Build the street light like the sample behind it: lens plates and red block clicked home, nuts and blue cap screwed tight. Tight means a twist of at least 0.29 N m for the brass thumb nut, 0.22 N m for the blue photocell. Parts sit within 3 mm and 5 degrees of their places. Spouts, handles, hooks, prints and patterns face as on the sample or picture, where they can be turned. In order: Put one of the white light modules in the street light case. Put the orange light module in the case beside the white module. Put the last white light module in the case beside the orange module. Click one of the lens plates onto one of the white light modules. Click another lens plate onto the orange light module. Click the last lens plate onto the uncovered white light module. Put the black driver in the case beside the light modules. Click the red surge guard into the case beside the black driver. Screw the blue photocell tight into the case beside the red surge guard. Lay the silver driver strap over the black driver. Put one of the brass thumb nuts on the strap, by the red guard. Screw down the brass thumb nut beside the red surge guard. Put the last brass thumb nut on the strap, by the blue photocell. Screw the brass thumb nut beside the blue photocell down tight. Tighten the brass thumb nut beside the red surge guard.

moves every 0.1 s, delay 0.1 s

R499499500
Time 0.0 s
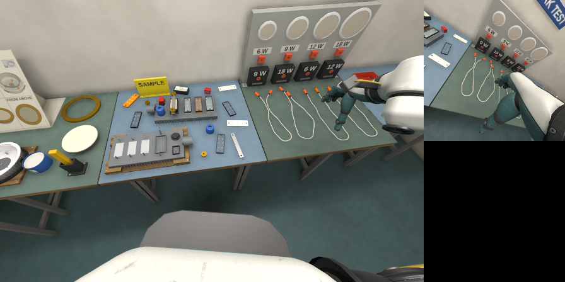C556 R591601346500600500506500600096t515488623i521606624m504606625r487607622l472604602e618518253

R499498500
R502497501501502500500
R507494503503504500500
R514492506504507500500
R522489508506510500500
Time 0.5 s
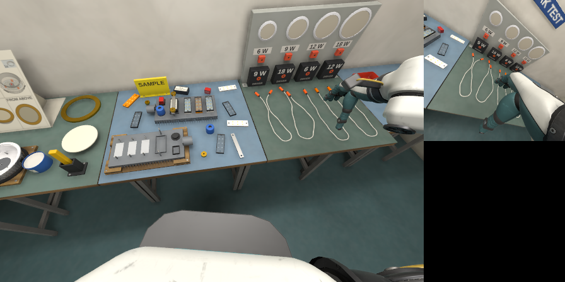C556 R593600346500600502510498600096t515488623i521606624m504606625r487607622l472604602e618519252

R529487510508513500500
R535485510510517500500
R541484509511520501500
R546483508512522501500
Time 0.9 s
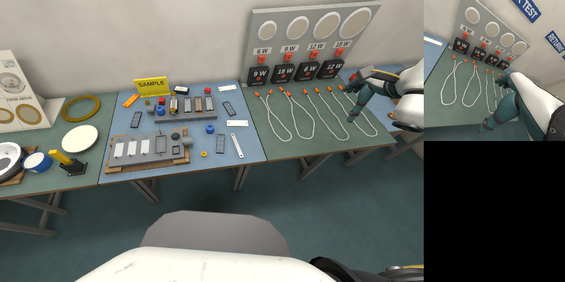C556 R605595351501599513528487595096t515488623i521606624m504606625r487607622l472604602e622526247

R552484506513525502500
R557485502515528503500
R560488497516530504500
R561492492516531504500
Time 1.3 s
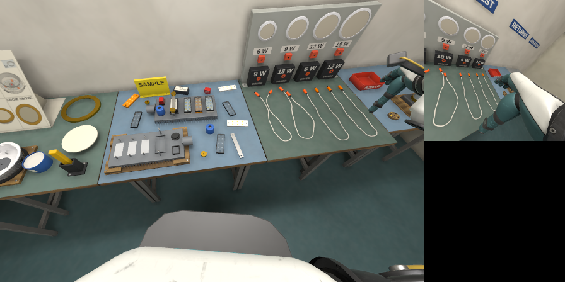C556 R627590353504595530559473576096t515488623i521606624m504606625r487607622l472604602e625539241

R561496488517533505500
R558501483517534506500
R555507479517535506500e494553496
R550513475516536507500e491549499
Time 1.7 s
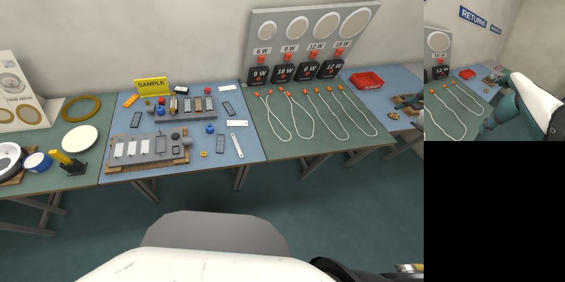C556 R651589349514587547587467536096t515488623i521606624m504606625r487607622l472604602e626560236

R544518473516535506500e488547502
R535524472515534506500
R527528471514533506500
R519530473513531506500
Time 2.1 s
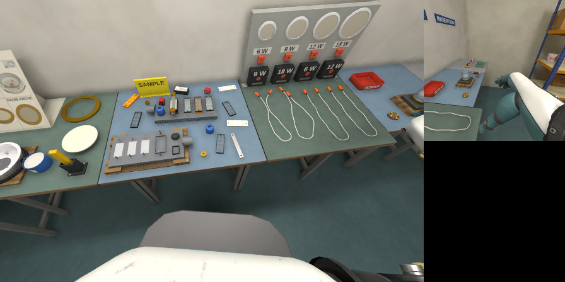C556 R668597339530578554595473485096t515488623i521606624m504606625r487607622l472604602e621579237

R512530474511530505500
R505530477509527504500
R499529481508525503500
R495526484507522502500
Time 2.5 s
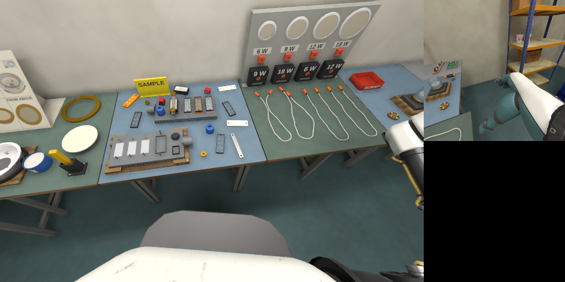C556 R674610328547573549581486444096t515488623i521606624m504606625r487607622l472604602e611598243

R492523487506519502500
R491519489505516502500
R491515492503512501500
R492511494502509501500
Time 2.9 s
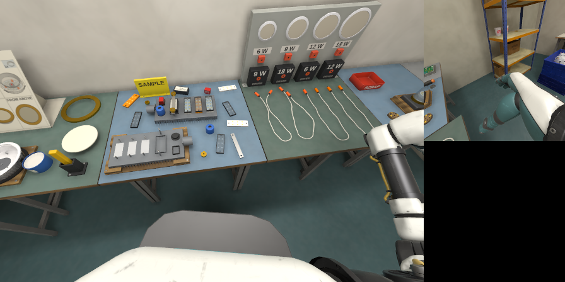C556 R671618324555571544568492427096t515488623i521606624m504606625r487607622l472604602e605605247

R494507496501506501500
R496503497501504500500
hold
hold
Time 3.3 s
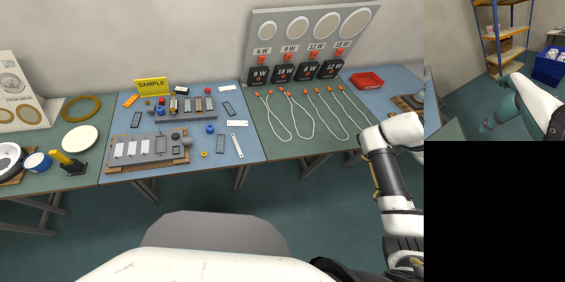C556 R670621323558571540562493422096t515488623i521606624m504606625r487607622l472604602e602608249

R499498500
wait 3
R498497500
R498496499
hold
hold
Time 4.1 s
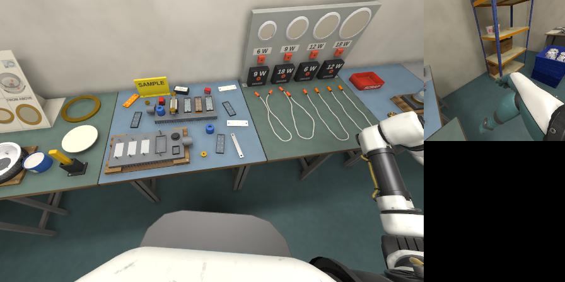C556 R669621323558571540562493422096t515488623i521606624m504606625r487607622l472604602e602608249

hold
B500500501
B502503508
R498498500 B505507519
R497498501500500500500 B509513531
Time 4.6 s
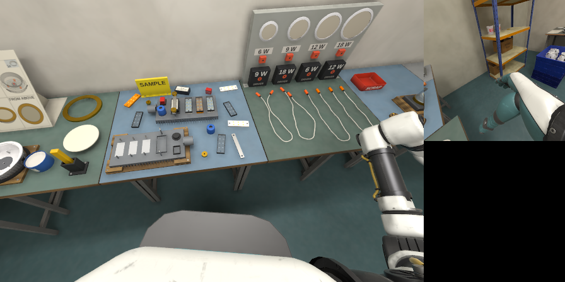C556 R669621323558571540562494422096t515488623i521606624m504606625r487607622l472604602e602608249

B512517543
B515522553
B517525563
B519529570
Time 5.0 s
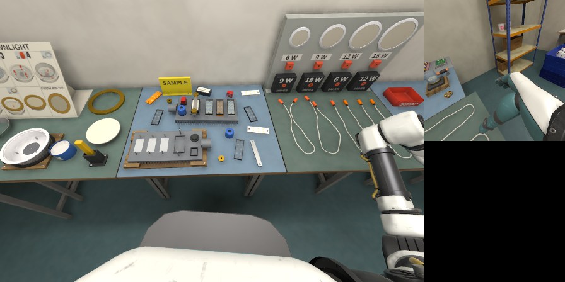C556 R669621323558571540562494422096t515488623i521606624m504606625r487607622l472604602e603609246

B520531577
R499498500 B520533580
B521533583
B521534583
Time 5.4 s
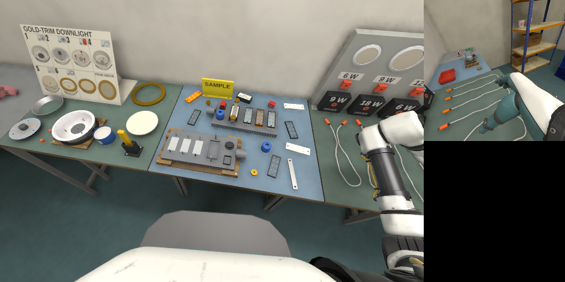C556 R669621323558571540562493422096t515488623i521606624m504606625r487607622l472604602e601609249

B521533582
B520532578
B519529572
B517526565
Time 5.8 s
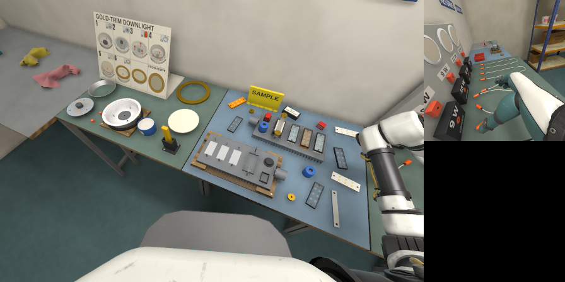C556 R669621322558571540562493422096t515488623i521606624m504606625r487607622l472604602e604608245

B515522557
B513519547
B510514535
B506509523
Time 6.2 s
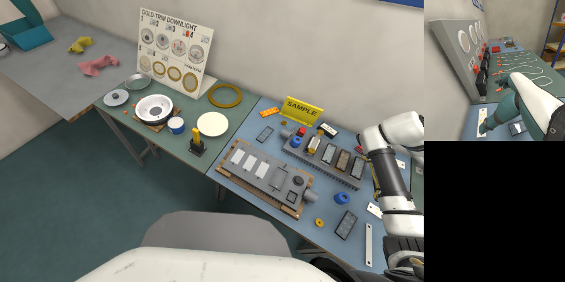C556 R670621322558571540562493422096t515488623i521606624m504606625r487607622l472604602e603608247

B503504512
hold
hold
hold
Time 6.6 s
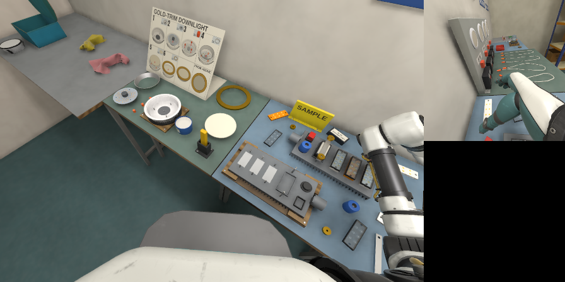C556 R670621322558571540562493422096t515488623i521606624m504606625r487607622l472604602e602608249

hold
hold
hold
Ri501500500r500495501
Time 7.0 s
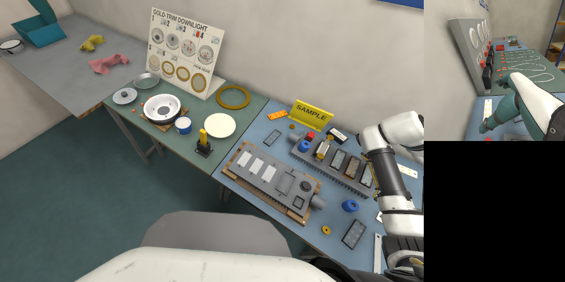C556 R669621323558571540562493422096t515488623i521606624m504606625r487607622l472604602e602608249

Rm501500500r500472499l501485506
Ri502500500m502500500r501440477l505454502
Rr502441452l507437478
Rr505465447l506452454
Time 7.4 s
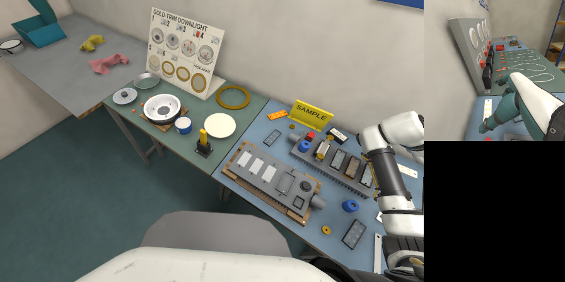C556 R669621323558571540562494422096t515488623i523605624m505606625r485559612l473572609e602608249

Rr503492467l504480458
Rr500500488l501499479
Rr500501497l500501493
R502497500498499502500t500509501i501487501m500490500
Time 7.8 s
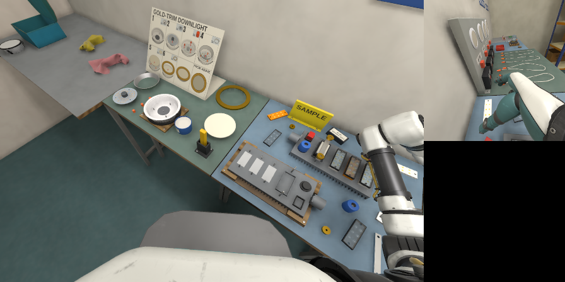C556 R669621323558571540562493422096t515488623i523606624m506606625r490540567l478539562e602608249

R508492501494496508500t500512501i501485501m500488500r500500499l500500497
R515490502489490513500t500513501i500487500m500488500
R521494502485479517500t500512500i500489500m500488500
R522501502483469517500t500513500i500488500m500488500
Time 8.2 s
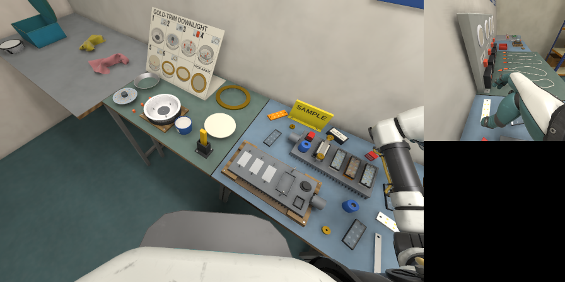C556 R673619323546581537570494428076t515501624i524590625m506594625r490540566l478539560e605604250

R520504501483463514500t500512500i500488500m500488500
R516506502485461510500t500511500i500495500m500489500
R514507502486459506500t500504500i500496500m501495500
R512507503486459504500t500503500m501495500
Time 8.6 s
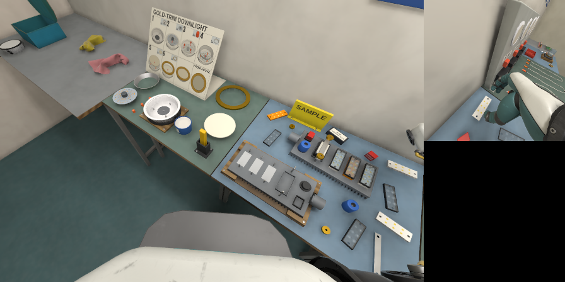C556 R680623324513594532596497471049t515515624i524578625m506579625r490540566l478539559e616590242

R511509503487458501500t500500499i500499500m500499500
R510511503488458500500t501512498i499494499m500493498r500500499l501501499
R509513502490460498500t500503500i500498500m500498500r499500500l501500500
R507513502491463497500t501512499i499493499m500494499r500500498l500501499
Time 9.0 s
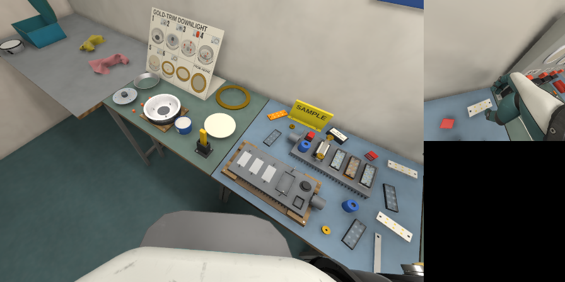C556 R684627325497599517596499526038t516521623i523574625m506574624r490540565l479539559e621580238

R505517502492464496500t499496501i500503500m500503501r500500501l500500501
R504519502493465495500
R504526501494468495500t499493501
R503533500495471495500
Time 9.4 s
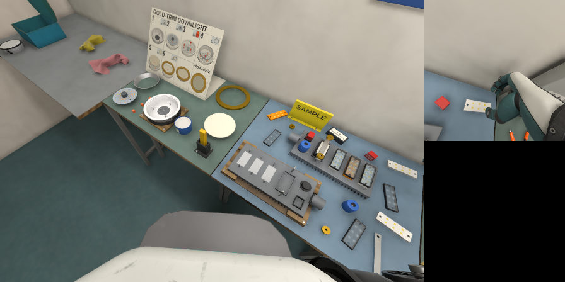C556 R687634325496600505573499568041t515520624i523575625m506576625r490540566l479539560e620583242

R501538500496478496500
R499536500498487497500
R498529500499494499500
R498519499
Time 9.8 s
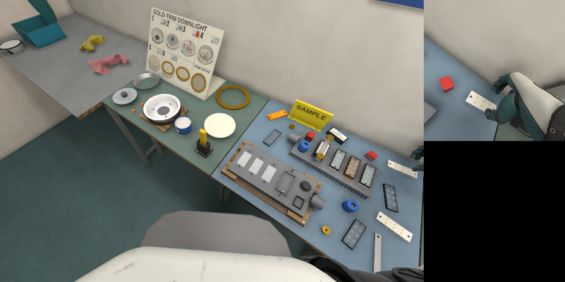C556 R688649325499600500554500584043t515518624i523576625m506576625r490540566l479539560e615589252

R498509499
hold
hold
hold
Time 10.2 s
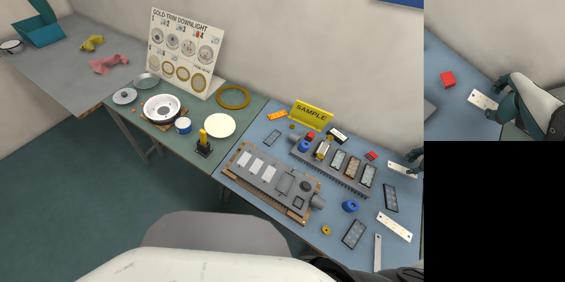C556 R688653326499600500553500585043t515518624i523576625m506576625r490540566l479539560e613591257

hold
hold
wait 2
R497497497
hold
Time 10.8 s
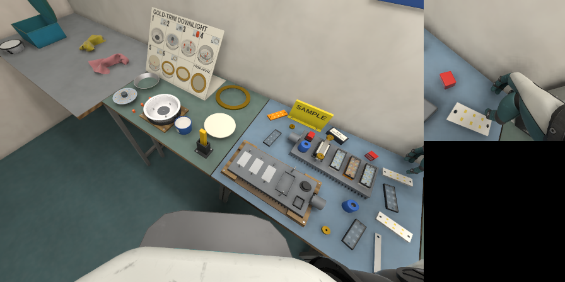C556 R688653326499600500553500585043t515518624i523576625m506576625r490540566l479539560e613591257

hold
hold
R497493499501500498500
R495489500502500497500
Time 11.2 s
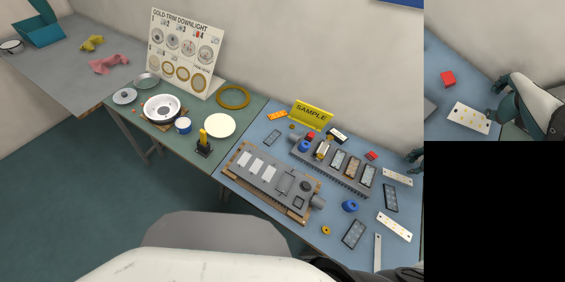C556 R688653325500600500553500585043t515518624i523576625m506576625r490540566l479539560e613591255

R493488501503500495500
R490489503504499493500
R487492505505499491500
R485493506507499491500
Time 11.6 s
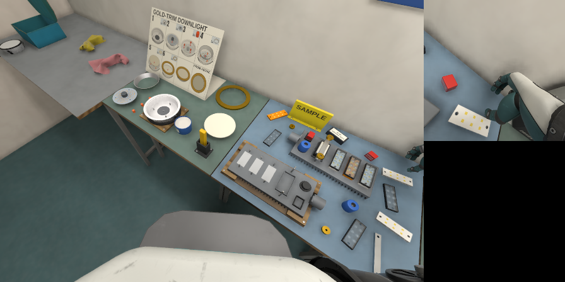C556 R686650327507600504552493585043t515518624i523576625m506576625r490540566l479539560e615592247

R484495507508498490500
R484496507508498489500
R486497506507498490500
R487498505506499492500
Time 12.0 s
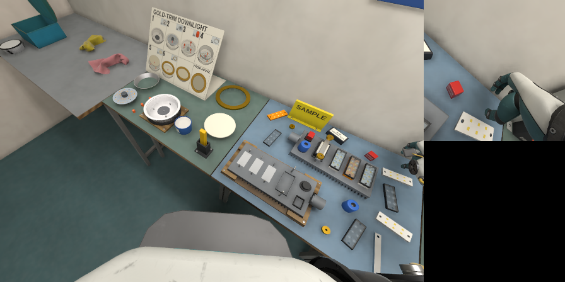C556 R681648330521597514548477585043t515518624i523576625m506576625r490540566l479539560e615592237

R490498504504499494500
R492499503503499496500
hold
hold
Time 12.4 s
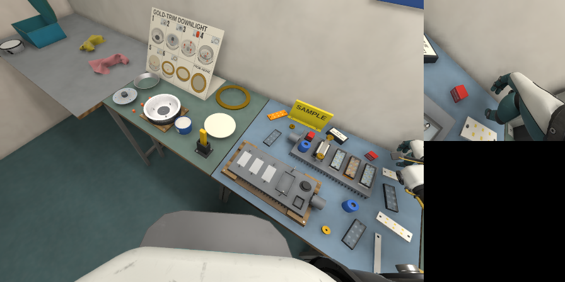C556 R678648332528594520545469584043t515518624i523576625m506576625r490540566l479539560e614595234

hold
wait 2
R499498500
hold
hold
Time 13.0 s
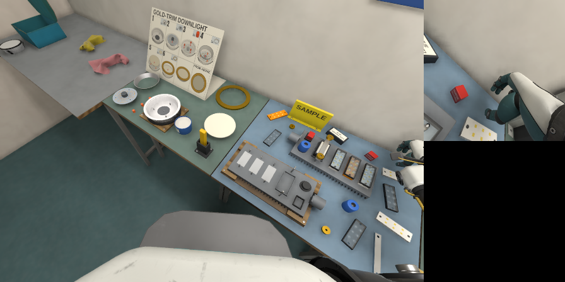C556 R678648332528594520545469584043t515518624i523576625m506576625r490540566l479539560e614595234

hold
R499498499 B499500500
B493497497
B483493493
B472490490
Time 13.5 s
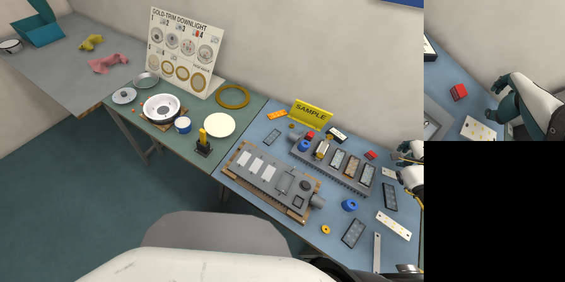C556 R679648331528594520545469584043t515518624i523576625m506576625r490540566l479539560e614595233

B467488488
B469489489
B479492492
R496499504
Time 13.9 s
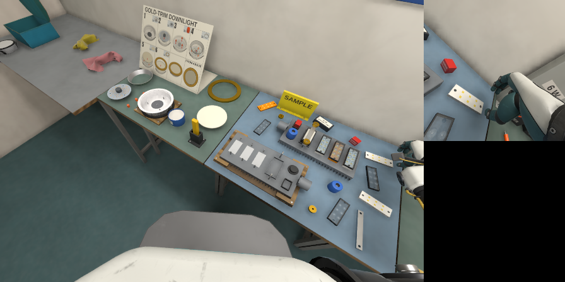C555 R678648333528594521545468584043t515518624i523576625m506576625r490540566l479539560e613595236

hold
hold
hold
hold
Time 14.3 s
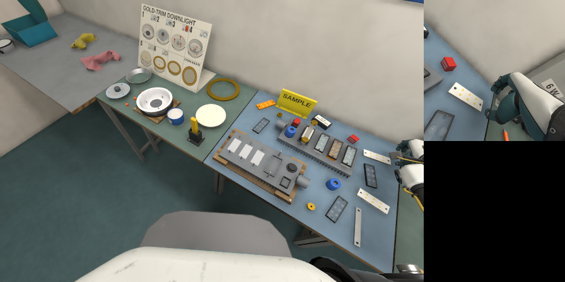C556 R678648332528594520545469584043t515518624i523576625m506576625r490540566l479539560e613596233

hold
hold
hold
hold
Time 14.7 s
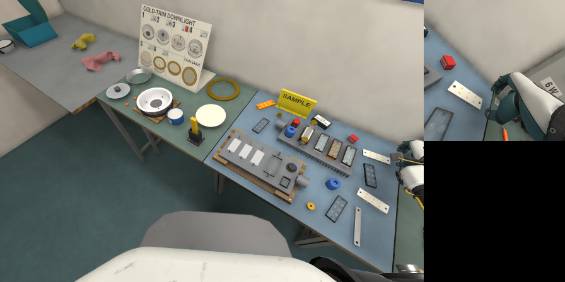C556 R678648332528594520545469584043t515518624i523576625m506576625r490540566l479539560e613595234

hold
hold
R496498502498500502500
R493498504496499506500
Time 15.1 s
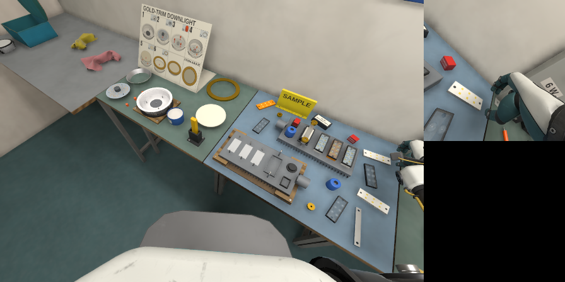C556 R678648332528594520545469584043t515518624i523576625m506576625r490540566l479539560e614595234

R489498509494499509500
R487499511492498511500
R485501512490498512500
R485502512490498513500
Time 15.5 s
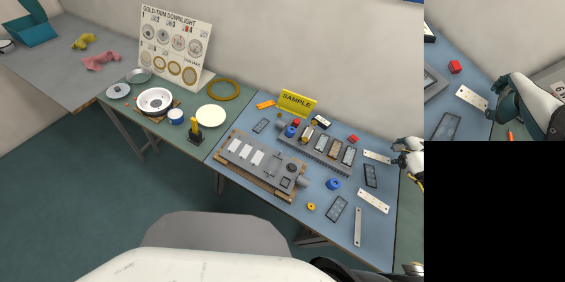C556 R674649335516598512546482587043t515518624i523576625m506576625r490540566l479539560e613596239

R487504510492498511500
R489505508494498509500
R492505505496499505500
R495504502497500503500
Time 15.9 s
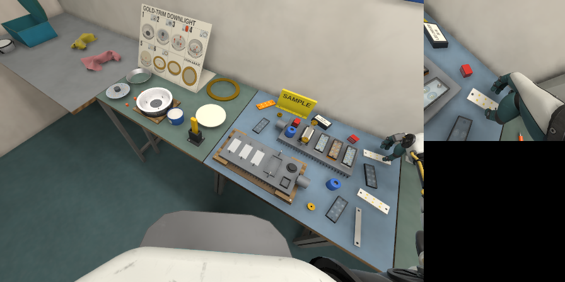C556 R669652339501600501545499589043t515518624i523576625m506576625r490540566l479539560e610598252

R497502500
hold
R499498499
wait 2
R500500499
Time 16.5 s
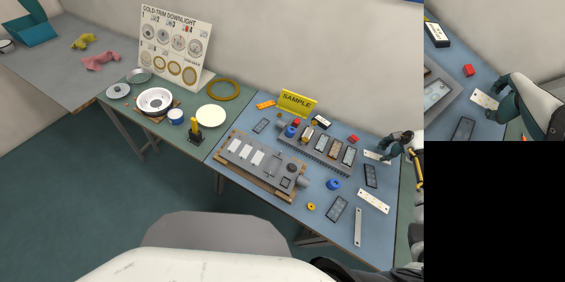C556 R669653339500600500545500589043t515518624i523576625m506576625r490540566l479539560e609598254

R501502498501500499500
R501506499
R499509499
R498511499
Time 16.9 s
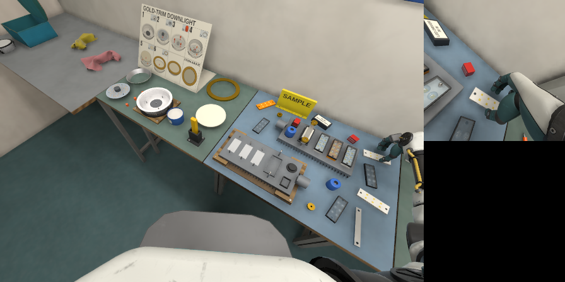C556 R670655339500600501545499589043t515518624i523576625m506576625r490540566l479539560e609599254

R498510499
R499507499
R499504499
hold
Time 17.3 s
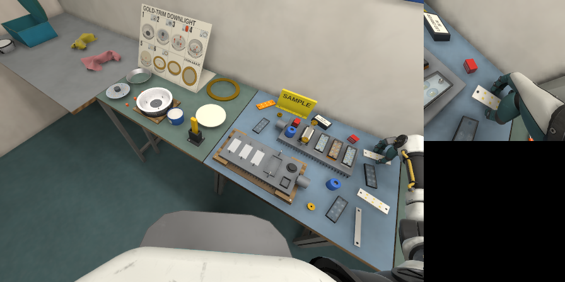C556 R669659339500600501545499589043t515518624i523576625m506576625r490540566l479539560e607600256

hold
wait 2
Rt500506500i500496501m500495500
hold
Rt500506500i500496500m500495500
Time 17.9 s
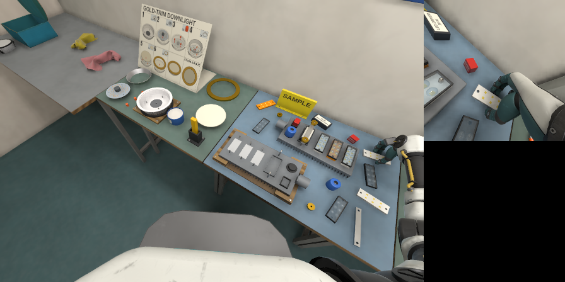C556 R670659339500600500545499589040t515519625i523574626m506574625r490540566l479539560e607600256

Rt500506500i500494500m500495500
Ri500494500m500495500
Rt500505500m500500499
Rt500504499i500499499m500499499
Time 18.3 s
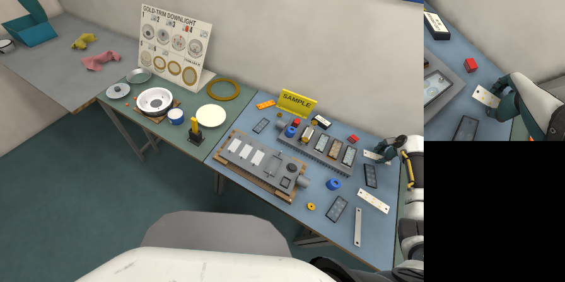C556 R670659339500600500545499589031t515522625i523569626m506569626r490540566l479539560e607600256

Rt501508498i500498499m500497499r500500498l500500499
Rt501512497i500495498m500494499r500500497l501500497
hold
Rr500500497
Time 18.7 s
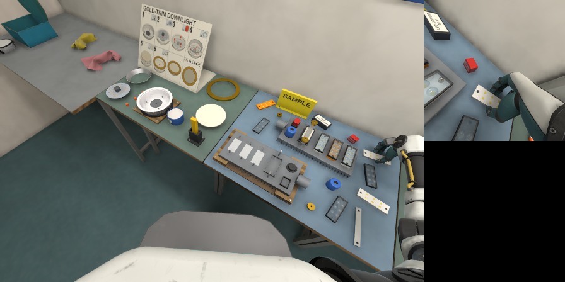C556 R670659339500600500545499589030t515524624i524569625m507569625r490540564l479539558e607600256

Ri499495499r500500497l501500497
hold
Rr500500497
Rr500500497l500500498
